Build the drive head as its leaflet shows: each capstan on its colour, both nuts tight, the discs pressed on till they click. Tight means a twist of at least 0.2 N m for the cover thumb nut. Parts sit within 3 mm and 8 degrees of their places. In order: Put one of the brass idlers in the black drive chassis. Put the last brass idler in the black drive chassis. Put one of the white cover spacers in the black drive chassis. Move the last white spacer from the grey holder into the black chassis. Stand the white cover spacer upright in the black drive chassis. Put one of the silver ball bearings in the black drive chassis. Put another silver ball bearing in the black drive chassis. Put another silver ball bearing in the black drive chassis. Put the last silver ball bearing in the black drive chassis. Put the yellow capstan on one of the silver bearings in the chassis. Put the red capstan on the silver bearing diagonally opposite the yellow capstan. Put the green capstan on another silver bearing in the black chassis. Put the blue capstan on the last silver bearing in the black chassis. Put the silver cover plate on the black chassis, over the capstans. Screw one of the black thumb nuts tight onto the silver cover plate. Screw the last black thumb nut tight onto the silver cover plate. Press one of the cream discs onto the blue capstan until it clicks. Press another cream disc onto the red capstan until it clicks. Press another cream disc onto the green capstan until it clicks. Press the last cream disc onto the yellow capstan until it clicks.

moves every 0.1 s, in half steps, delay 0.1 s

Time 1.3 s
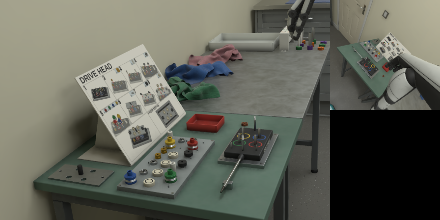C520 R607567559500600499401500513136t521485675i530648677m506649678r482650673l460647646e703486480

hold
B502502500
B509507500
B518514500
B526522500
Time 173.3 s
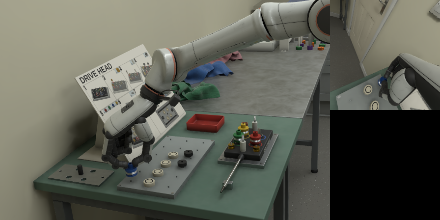C520 R465634511500600500402500483000t525551654i526581656m509562595r486558585l470558576e584540475

R574444531i501496498m500501496l500501497
R591460540500500500500t501505498i501495497r499502498
R598478542t501506498i501494497m500502498r499502498
R598490542t501507497i501493497
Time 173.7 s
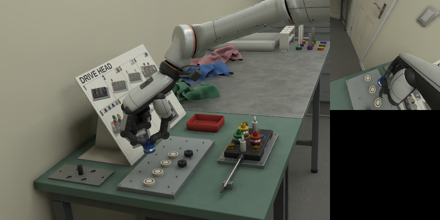C520 R477623517499600500401499483000t524551654i526581656m509563591r486559581l469559573e596535472

R597498541499500498500t502508496i502492496r500502499
R599500541t502509496i502491496r500501499
R597500541499500498500
R598502542i501491496
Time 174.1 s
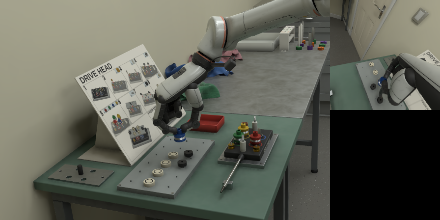C520 R501621528497600500401497483000t524552654i526581656m509564589r486561580l469559572e606532469

R598502542499500498500
R598500542
R600502543
R598504542
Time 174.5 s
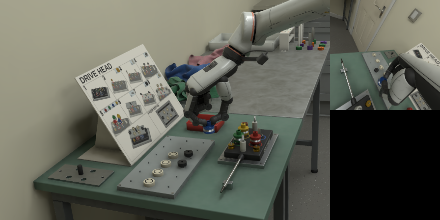C520 R521621537496600500401496484000t524552654i526580656m509564589r486561579l469559572e613530466

R598510542499500498500
R598518542
R594522540
R584524537498498497500
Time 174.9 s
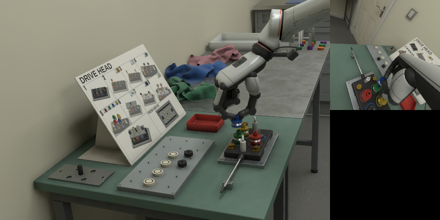C520 R542623546494600500401494484000t524552654i526580656m509564589r486561579l469559572e616530466

R564522526
R541516517
R523510509501500497500
R509504504t501508497
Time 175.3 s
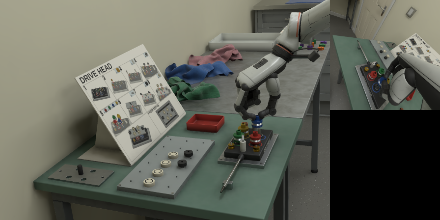C520 R556627553494600499402494483000t524552654i526580656m509564589r486561579l469559572e617531470

Rt501505498i501495497m500500499
Rt501504499i501496498
R499500498
Rt501504499
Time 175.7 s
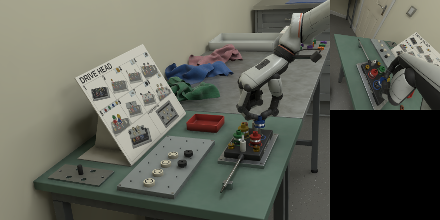C520 R557628553495600499402495483000t524551654i526581656m509564589r486561579l469559572e617531470

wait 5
R499500498
hold
hold
hold
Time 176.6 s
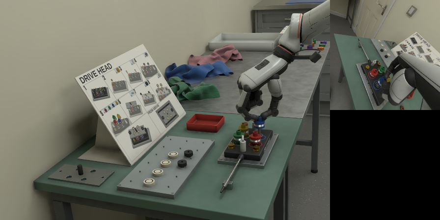C520 R557628553495600500402495483000t524551655i526581656m509564588r486561579l469559572e617531470

hold
R499500498501500497500
R497504499
R498508501501500497500
R500510500
R501510497
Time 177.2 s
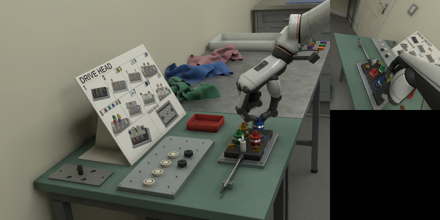C520 R557629553497600500401497483000t524551655i526581656m509564588r486561579l469559572e617531471

R501510497
R499510498
R500510500
R500510500
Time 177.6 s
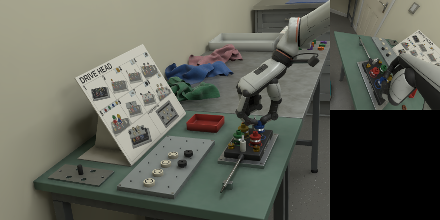C520 R557632553497600500401497483000t524551655i526581656m509564588r486561579l469559572e617531472

R502510499
R501510497
R499508498
R499506498
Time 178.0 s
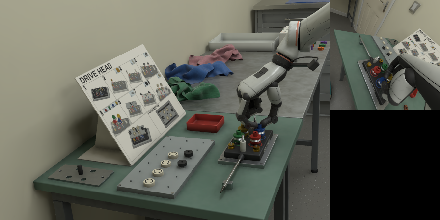C520 R557634553497600500401497483000t524551655i526581656m509564588r486561579l469559572e616531472

hold
Rt501505498
Rt501506498i500495498m500500501
hold
R500498500t500502499i500498499m499500500
Rt500499500i500501500m500500499
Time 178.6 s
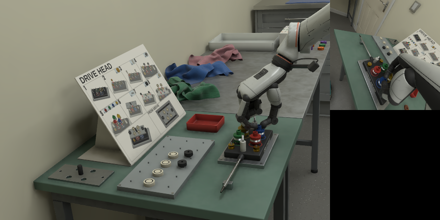C520 R557635553497600500401497483000t524551654i526580656m509564589r486561579l469559572e616531473

R499498498t500498500i500501500
R501496497t500498500i500502500
R502490499t500498500i500502500
R500484500t500495500i499506500m500499502r500499501l500499501
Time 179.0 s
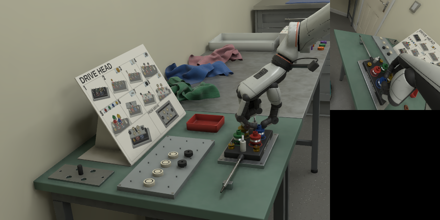C520 R557634553497600500401497483003t524549655i526582656m509564588r486561579l469559572e616531472

R499474498i499506500m500499508r500498506l501498505
R497466495m500497511r500498505l500498504
R487466491500504500500i500502500m500498511r500498509l501498508
R474474485500508500500m499500508
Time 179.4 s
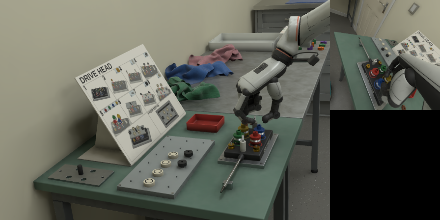C520 R557629553497600500401497483010t524544655i525589656m509562596r486559584l469557576e617531470

R459486476502510499500m499501505r500499506l501500504
R446494468504512500500l501500502
R432498460504514500500m500500502r500500503l500500503
R420498451503516501500
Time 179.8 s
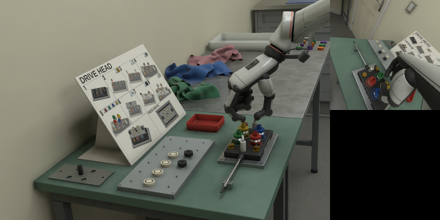C520 R549626549498600501400498490011t524544655i525590656m509562604r486557591l470556582e617530465

R410498448503520501500l500500502
R411498449506520501500
R406496448507520503500
R407498450507522503500
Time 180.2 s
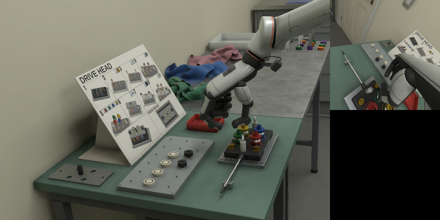C520 R530626538501600503400500504010t524544655i525590656m509561605r486557593l469556585e618529459

R404498452506522501500
R406500455506520501500
R402504458505520504500
R402506460505520504500
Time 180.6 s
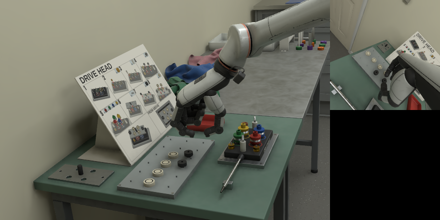C520 R510626528503600506402502521010t524544655i525590656m509561605r486557593l469556585e616529458

R399508467504518502500
R395510469504516502500
R398514477504512502500
R397514482505510504500
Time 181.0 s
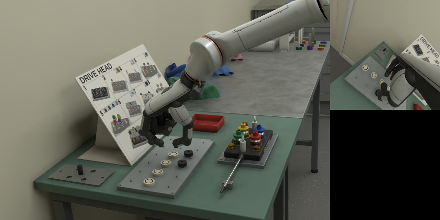C520 R491628521504600507406502533010t524544655i525590656m509561605r486557593l469556585e605531463

R395516491504508502500
R396516497504506502500
R397518506
R400518513
